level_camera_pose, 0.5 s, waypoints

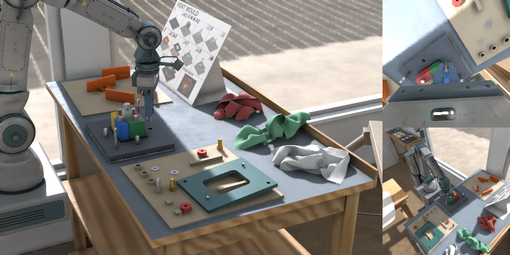R -122 702 1598, 0 100 0, -9 0 -100, 11. Base. Camera 1674, 0 43 90, 100 0 0
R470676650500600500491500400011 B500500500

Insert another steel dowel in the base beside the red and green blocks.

R468683672500600500491500400000
